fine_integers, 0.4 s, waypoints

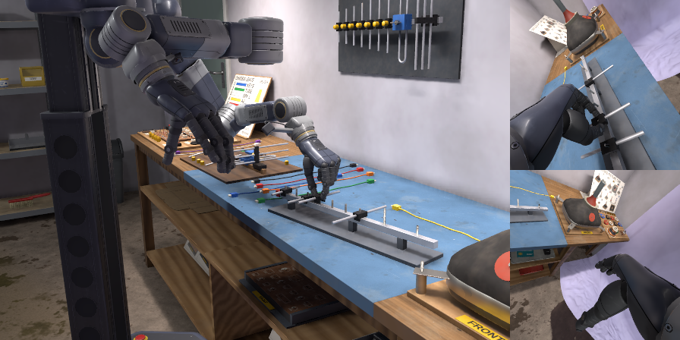R 291 -460 264, 0 0 -100, 94 -34 0, 96, tips 15 -12 123, 21 106 124, 4 106 125, -13 107 122, -28 104 102. L 507 -42 77, 3 -5 -100, -69 72 -6, 6, tips 15 -30 124, 16 -59 125, 7 -45 63, -10 -43 55, -22 -42 51. Base. Camera 464 -1270 452, -9 97 -24, 100 9 -4
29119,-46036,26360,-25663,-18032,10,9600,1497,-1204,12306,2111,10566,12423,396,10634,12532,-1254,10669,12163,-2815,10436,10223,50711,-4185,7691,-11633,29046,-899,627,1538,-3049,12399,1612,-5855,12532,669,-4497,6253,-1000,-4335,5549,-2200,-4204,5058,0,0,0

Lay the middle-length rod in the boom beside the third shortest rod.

29108,-46026,26368,-25670,-18036,14,9600,1492,-1200,12307,2113,10562,12425,393,10631,12533,-1256,10666,12164,-2816,10434,10224,50692,-4213,6421,-11633,29042,-910,0,1615,-4091,12090,1767,-4806,12186,662,-4517,6328,-1013,-4361,5537,-2163,-4203,5053,-3,3,2
